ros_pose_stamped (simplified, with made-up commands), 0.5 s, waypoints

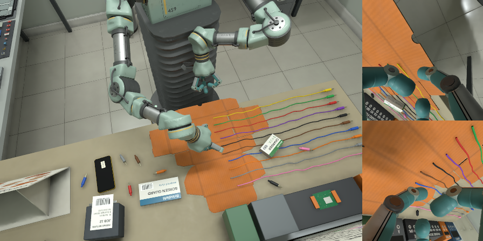R 618 -108 101, 8 45 -89, -11 89 44, 10, tips 0 0 146, 16 10 109, -17 9 108. L 352 -3 69, 41 -6 -91, -90 14 -41, 10, tips 0 0 147, 17 -9 108, -17 -10 108. Base. Camera 926 -297 944, -47 13 -87, 38 92 -7
right_pose: {position: {x: 0.6175, y: -0.1084, z: 0.1011}, orientation: {x: -0.045, y: 0.971, z: 0.227, w: 0.051}}
right_gripper: {position: 0.0096}
right_thumb: {thumb_x: 0.0000, thumb_y: -0.0004, thumb_z: 0.1463}
right_index: {index_x: 0.0164, index_y: 0.0096, index_z: 0.1087}
right_middle: {middle_x: -0.0165, middle_y: 0.0094, middle_z: 0.1082}
left_pose: {position: {x: 0.3516, y: -0.0028, z: 0.0687}, orientation: {x: -0.636, y: 0.742, z: -0.160, w: 0.139}}
left_gripper: {position: 0.0098}
left_thumb: {thumb_x: 0.0000, thumb_y: 0.0002, thumb_z: 0.1468}
left_index: {index_x: 0.0166, index_y: -0.0095, index_z: 0.1083}
left_middle: {middle_x: -0.0169, middle_y: -0.0096, middle_z: 0.1084}
base: {forward: 0.0000, left: 0.0000, turn_left: 0.000}

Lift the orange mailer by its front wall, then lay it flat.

right_pose: {position: {x: 0.6222, y: -0.0866, z: 0.0151}, orientation: {x: -0.095, y: 0.965, z: 0.237, w: 0.052}}
right_gripper: {position: 0.0107}
right_index: {index_x: 0.0162, index_y: 0.0095, index_z: 0.1096}
right_middle: {middle_x: -0.0170, middle_y: 0.0097, middle_z: 0.1078}
left_pose: {position: {x: 0.3493, y: -0.0084, z: -0.0073}, orientation: {x: -0.612, y: 0.714, z: -0.259, w: 0.222}}
left_gripper: {position: 0.0095}
left_thumb: {thumb_x: 0.0000, thumb_y: 0.0005, thumb_z: 0.1470}
left_index: {index_x: 0.0159, index_y: -0.0095, index_z: 0.1088}
left_middle: {middle_x: -0.0158, middle_y: -0.0094, middle_z: 0.1093}
base: {forward: -0.0001, left: -0.0002, turn_left: 0.000}
